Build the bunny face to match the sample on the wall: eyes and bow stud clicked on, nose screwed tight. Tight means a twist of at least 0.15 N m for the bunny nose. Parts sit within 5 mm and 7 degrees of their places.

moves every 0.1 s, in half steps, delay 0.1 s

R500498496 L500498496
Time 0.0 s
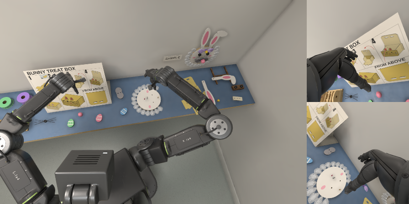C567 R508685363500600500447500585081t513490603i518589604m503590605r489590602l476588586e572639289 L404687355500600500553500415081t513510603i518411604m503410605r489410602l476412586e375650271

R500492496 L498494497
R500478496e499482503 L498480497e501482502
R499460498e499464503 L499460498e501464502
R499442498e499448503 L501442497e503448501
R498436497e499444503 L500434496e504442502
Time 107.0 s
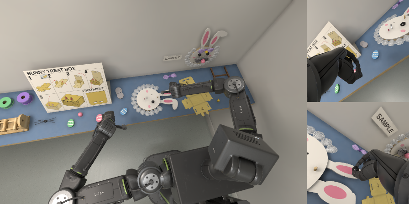C567 R542737378500600500506500600005t513531604i514558605m505538553r492536547l482535543e609661344 L457715316500600500522500402000t514466589i517457591m506463557r492465551l482466546e435667222

R362502480501470502500
R382510481501474502500
R406518485501480502500t501512496i500486496
R443518491 Lt501498500
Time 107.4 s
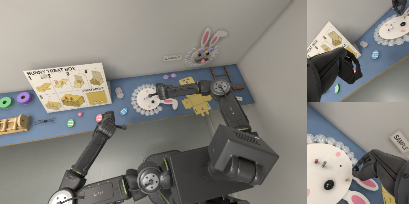C567 R520738375500600500490500599005t513531604i514558605m505538553r492536547l482535543e593665342 L457715316500600500522500402000t514466589i517457591m506463557r492465551l482466546e435667222

R472510496501494502500
R492504498
R501500497501498502500 Li500502499
hold
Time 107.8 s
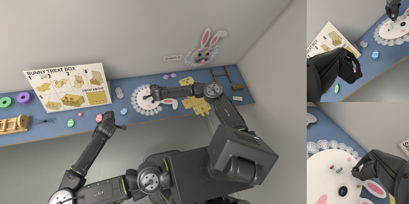C567 R513740374500600500485500599005t513530604i512558605m505538553r492536547l482535543e587668340 L457715316500600500522500402000t514466590i517457591m506463557r492465551l482466546e435667222

hold
hold
R503502501
R504504502
R504506502
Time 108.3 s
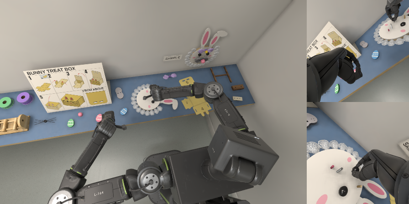C567 R513740374500600500484500599005t513530604i512558605m505538553r492536547l482535543e587668340 L457715316500600500522500402000t514466590i517457591m506463557r492465551l482466546e435667222

R504508502499500503500t500512496
R503508501
R503510501
R503510498
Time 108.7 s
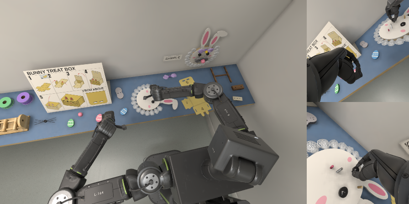C567 R513742374499600500484500599005t513530604i512558605m505538553r492536547l482535543e588669340 L457715316500600500522500402000t514466590i517457591m506463557r492465551l482466546e435667222

R503510498
R503508498
R502508499
hold
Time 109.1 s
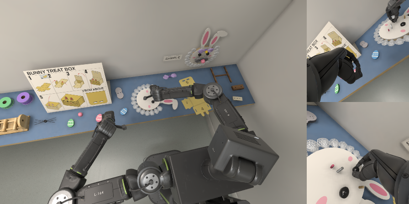C567 R513743374499600499484500599005t512530604i512558605m505538553r492536547l482535543e588670340 L457715316500600500522500402000t514466590i517457591m506463557r492465551l482466546e435667222

hold
R502498499
hold
hold
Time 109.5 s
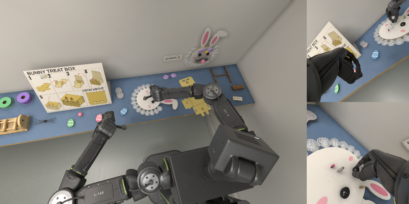C567 R513744374499600499484500599005t512530604i512557605m505538553r492536547l482535543e587671340 L457715316500600500522500402000t514466590i517457591m506463557r492465551l482466546e435667222

hold
R503498498
Rt500512496i503487496
Rt500517494i503483494
Rt502529486i505471487m500500501
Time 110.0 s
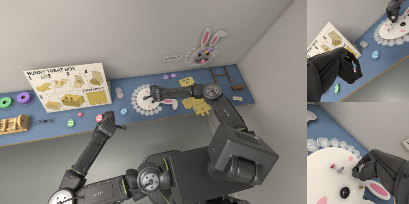C567 R513744374499600499484500599005t512530604i513557605m505538553r492536547l482535543e587671340 L457715316500600500522500402000t514466590i517457591m506463557r492465551l482466546e435667222

R503500498t503527487i504473488
R503502498t502510497i501491498m500499500 Li500501499
Rt502499500i499502500m500500499
Rt502498500i499502500
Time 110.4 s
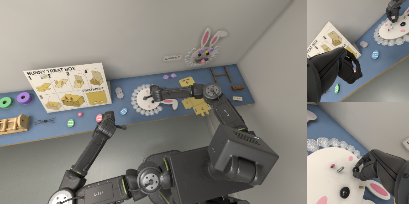C567 R513744374499600499484500599005t511529604i514557605m505537553r492536547l482535543e588671340 L457715316500600500522500402000t514466590i517457591m506463557r492465551l482466546e435667222

Rt502498500i500502500
R502500499i500501500
R501498497t501499500
R501492497
R502484499t500502500i499500501m500499510r500498508l501498507 Li500502499
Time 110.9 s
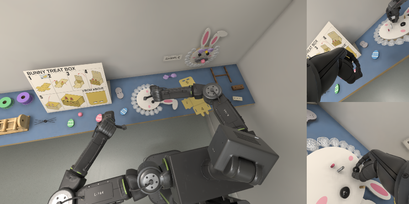C567 R513744374499600499484500599009t512527604i513560605m505538553r492536547l482535543e588671340 L457715316500600500522500402000t514466590i517457591m506463557r492465551l482466546e435667222

R503476501501500497500t500504500i499497501
R504472502
R504478502t500504500i500494500l500500502
Rt500503500i500493500
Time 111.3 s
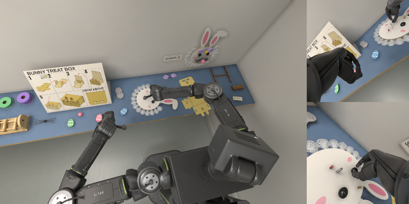C567 R513741375500600500484500599005t512530604i512558606m505536562r492534555l482533549e588669340 L457715316500600500522500402000t514466590i517457591m506463557r492465551l482466546e435667222

R504494500502500499500t500503500
Rt500504500i501494500
Rt500504500i501493500
Ri501493500
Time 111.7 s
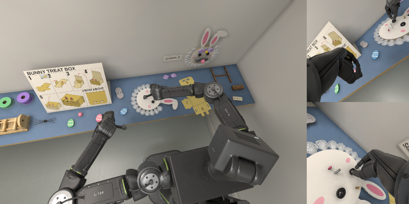C567 R513740375500600500484500599000t512534604i513550606m505537563r492534555l482533550e588668341 L457715316500600500522500402000t514466590i517457591m506463557r492465551l482466546e435667222

Rt500502500i501493499
Rt501508497i502490496m500500499
Rt503524488i505475487m500500497r500500498l500500498
Rt504529484i506472483
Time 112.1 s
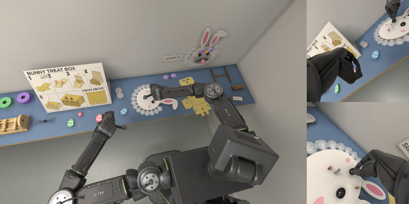C567 R513740375500600500484500599000t512537604i514544605m505537562r492534555l482533550e588668341 L457715316500600500522500402000t514466590i517457591m506463557r492465551l482466546e435667222

Rt503520491i504480491m500500497r500500497l501500498
Rt503509496i502490496m500500497l501501498
R504498500t504501500i501499500r500500498
Rm500500497r500500498l500500498
Rt502502499i500498499r500500498l500500498
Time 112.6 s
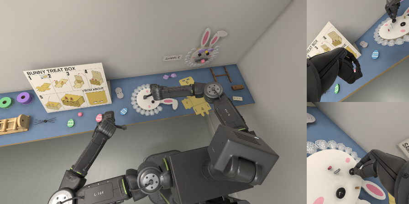C567 R513740375500600500484500599000t511537604i515544606m505537558r492534552l483534547e588668341 L457715316500600500522500402000t514466590i517457591m506463557r492465551l482466546e435667222

Rr500501498
Rr500501499l500501500
Rm500500501r500501500
R502500499
R503504498r500500501
R502508496
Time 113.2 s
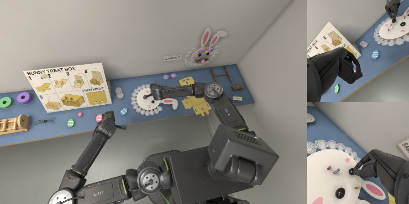C567 R514740375500600500484500599000t511536604i515544605m505537557r492535550l482534546e588668341 L457715316500600500522500402000t514466590i517457591m506463557r492465551l482466546e435667222

R502510496
R502512499498500501500
R502514499
R503516498
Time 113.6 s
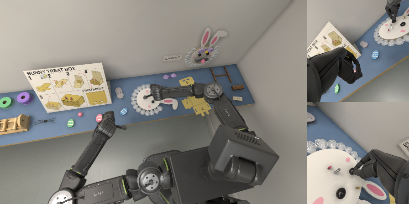C567 R514741375500600500484500599000t511536604i515544605m505537557r492535551l482534546e588669340 L457715316500600500522500402000t514466590i517457591m506463557r492465551l482466546e435667222

R502518496
R504518495 Lt501499499
hold
hold
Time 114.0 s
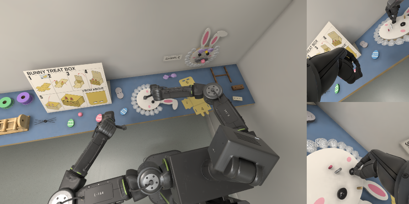C567 R513742375500600500484500599000t511535604i515544605m505537557r492535551l482534546e588670340 L457715316500600500522500402000t514466590i517457591m506463557r492465551l482466546e435667222

R503510498 Li500501499
Ri500499500
hold
Rt501503498
R503508498
R503502498
R503492498t501501499i501501500m500500501
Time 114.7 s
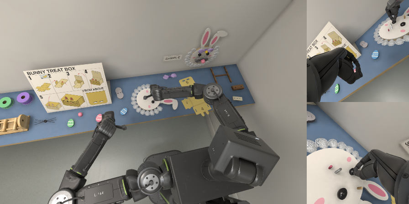C567 R513742375500600500484500599000t511535603i515543605m505537557r492535551l482534546e588670340 L457715316500600500522500402000t514466589i517457591m506463557r492465551l482466546e435667222

R503480498t501494500i500508501m500500503r500500502l500499502
R503466498t501486501i499515501m500500505r500499504
R503452498t501484501i498515501r500499504l500499503e505470504
R502454496i498510500e502472503
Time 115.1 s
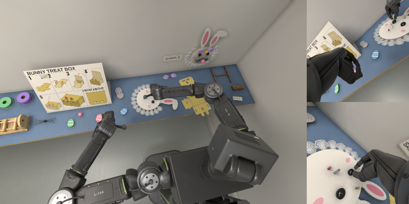C567 R513739375500600500484500599005t512527604i515553606m505537561r492534553l482533548e588669341 L457715316500600500522500402000t514466589i516457591m506463557r492465551l482466546e435667222

R503468498t500495500e501480502
Rt500499500l500500501e500488500
hold
Ri500499499
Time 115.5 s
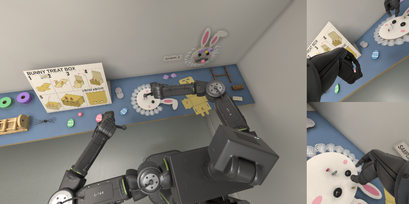C567 R514735375500600500484500599017t512519604i513560606m505537562r492534555l482533550e589665341 L457715316500600500522500402000t514466589i516457591m506463557r492465551l482466546e435666222

Li500502499
hold
R502488499t500501500i499500500
R502470499
R502464499
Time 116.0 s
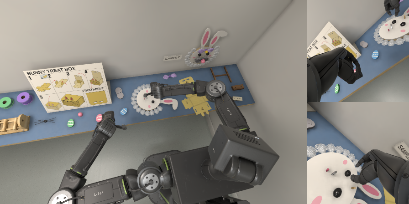C567 R514733375500600500484500599016t512520604i513559605m505537562r492534555l482533550e589664341 L457715316500600500522500402000t514466589i516457591m506463557r492465551l482466546e435666222

R503472498
hold
hold
hold
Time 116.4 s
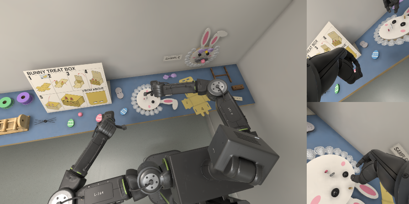C567 R514730375500600500484500599015t512520604i512559605m505537562r492534555l482533550e590663341 L457715316500600500522500402000t514466589i516457591m506463557r492465551l482466546e435666222

hold
Rt500500501i500501501
Rt500493502i499509502 Lt501498499
Rt500482502i499519501
Rt500474499i500525498
Rt501476497i501522496
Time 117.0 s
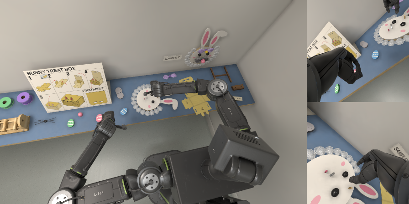C567 R514730375500600500484500599039t512505606i512576607m505537562r492534555l482533550e590663341 L457715316500600500522500402000t514466589i516457591m506463557r492465551l482466546e435666222

Ri501513497
hold
hold
Rt500499500
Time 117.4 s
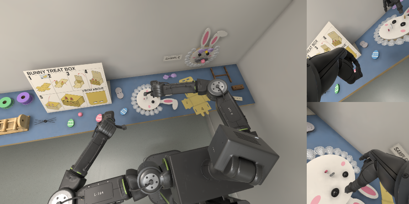C567 R514730375500600500484500599061t513489603i512589604m505537562r492534555l482533550e590663341 L457715316500600500522500402000t514466589i516457591m506463557r492465551l482466546e435666222

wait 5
R512472497
R529450498500502500500t500507501i500492501
R564452498t500510498i500487495
R601472496500504500500t500514493i500484489e596470514
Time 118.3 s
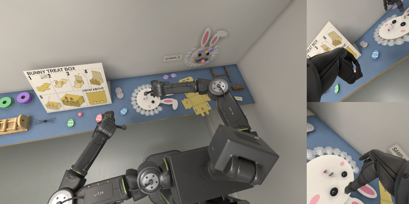C567 R516726375500600500485500599055t513493604i513584605m505537562r492534555l482533550e594659342 L457715316500600500522500402000t514466589i516457591m506463557r492465551l482466546e435666222

R629494495500506500500t500513488i500488487e613478512
R643508496t500511489i500494493e624486506
R646512496498506501500t500504494i501496497e624492498
R648516495499506498500t500504497e626496490
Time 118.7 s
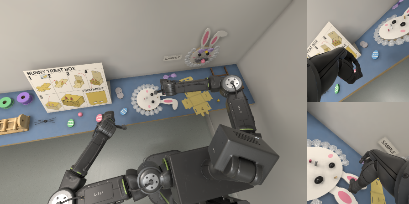C567 R534725375500600500487500599032t513509593i513569593m505537562r492534555l482533550e613656344 L457715316500600500522500402000t514466589i516457591m506463557r492465551l482466546e435666222

R647516494499506498500t500504501i501495499e629496481
R648516492499506498500t500499500i500499500e627500473
R648516495t500502500i500496499e626500464
R648516495498506501500t500500498i499502500e625500455
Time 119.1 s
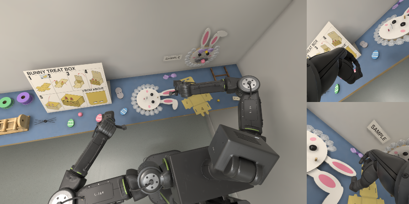C567 R554727375500600500490500599027t513512592i514565592m505537562r492534555l482533550e628656342 L457715316500600500522500402000t514466589i516457591m506463557r492465551l482466546e435667222

R648518495498506501500e618502448
R647516494500506500500
R647516494499506498500i500501500
R647516494499506498500
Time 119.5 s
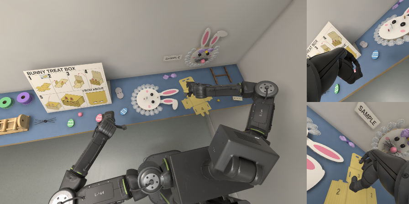C567 R576729376499600500492500600028t513512591i513567592m505537562r492534555l482533550e647656335 L457715316500600500522500402000t514466589i516457591m506463557r492465551l482466546e435667222

R647516494499506498500e602510418
R647516494499506498500
R644514493500506500500e591522404
R645516495500506500500
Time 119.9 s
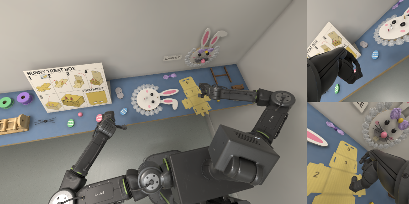C567 R602732375500600500496500600028t513512590i513567592m505537562r492534555l482533550e668659319 L457715316500600500522500402000t514466589i516457591m506463557r492465551l482466546e435667222

R645516495500506500500
R645514495502506499500
R645516495500506500500
R645516495500506500500
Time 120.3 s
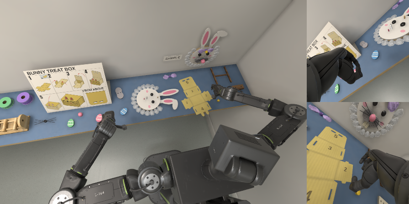C567 R624735375499600500499500600028t513512590i513567592m505537562r492534555l482533550e679663304 L457715316500600500522500402000t514466589i516457591m506463557r492465551l482466546e435667222

R645516495499506498500
R645514495501506497500
R645514495502506499500
R645514495502506499500
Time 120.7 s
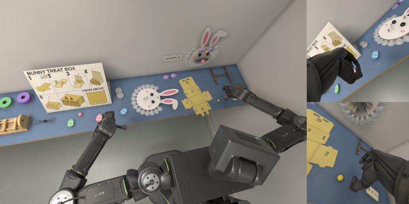C567 R646737375500600499502501600028t513512590i513567592m505537562r492534555l482533550e684665292 L457715316500600500522500402000t514466589i516457591m506463557r492465551l482466546e435667222

R645514495502506499500
R640516493502506499500
R619520494502506499500
R594524496
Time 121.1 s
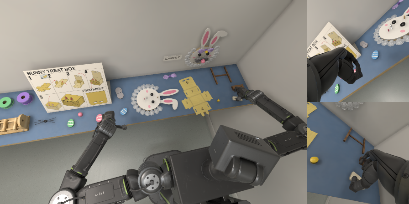C567 R668740375499600500505500600028t513512590i513567592m505537562r492534555l482533550e686666286 L457715316500600500522500402000t514466589i516457591m506463557r492465551l482466546e435667222

R560520498
hold
hold
hold
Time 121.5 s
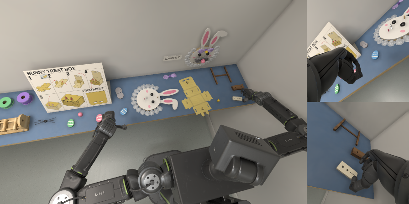C567 R678743376500600500506500600028t513512590i513567592m505537562r492534555l482533550e686666286 L457715316500600500522500402000t514466589i516457591m506463557r492465551l482466546e435667222

R501498497
hold
R499500498
R493510500
R487522501
R484534501
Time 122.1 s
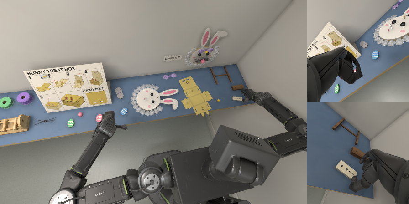C567 R678743376500600500506500600028t513512590i513567592m505537562r492534555l482533550e686666286 L457715316500600500522500402000t514466589i516457591m506463557r492465551l482466546e435667222

R484538501
R489538497
R492534498500500500500
R498530497
